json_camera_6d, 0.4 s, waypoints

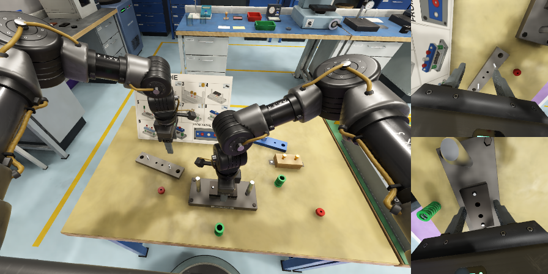R 63 182 608, 0 66 76, 7 -75 65, 62. L -129 25 667, 0 66 75, -8 75 -65, 62. Base. Camera 631, 0 -66 -75
{"right": {"position": [0.063, 0.182, 0.608], "rotation": [-0.997, -0.055, 0.050, 0.074, -0.753, 0.654], "gripper": 0.062}, "left": {"position": [-0.129, 0.025, 0.667], "rotation": [0.997, 0.061, -0.052, -0.080, 0.752, -0.655], "gripper": 0.062}, "base": [0.000, 0.000, 0.000]}

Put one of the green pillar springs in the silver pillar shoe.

{"right": {"position": [0.083, 0.141, 0.595], "rotation": [-0.997, -0.055, 0.050, 0.074, -0.753, 0.654], "gripper": 0.062}, "left": {"position": [-0.100, 0.116, 0.590], "rotation": [0.997, 0.062, -0.051, -0.081, 0.751, -0.655], "gripper": 0.053}, "base": [0.000, 0.000, 0.000]}
